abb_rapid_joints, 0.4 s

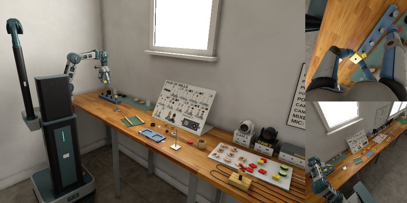R joints 82 9 14 80 0 85 8, 70 -553 1099, 0 0 -100, -17 -98 0, 24, tips 0 -23 157, 109 0 150, 0 20 157, -107 0 150. Torso joints 589. Base. Camera -1672 406 1558, 69 -65 -33, -68 -74 2
MoveAbsJ [82.4,9.3,14.2,80.1,0.3,85.5,8.0], vmax, fine, tool0;
g_MoveTo 23.8;
Set_thumb [0.0,-23.0,157.3];
Set_index [108.6,0.0,150.2];
Set_middle [0.0,19.8,157.1];
Set_ring [-107.4,0.0,150.4];
Set_torso [588.9];
Set_base [0.0,0.0,0.0];

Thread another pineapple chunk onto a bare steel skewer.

MoveAbsJ [79.3,10.3,21.4,75.7,0.5,82.7,21.0], vmax, fine, tool0;
g_MoveTo 9.1;
Set_thumb [0.0,-19.2,155.4];
Set_index [108.2,0.0,150.4];
Set_middle [0.0,13.6,154.6];
Set_ring [-107.1,0.0,150.6];
Set_base [0.1,0.0,0.0];
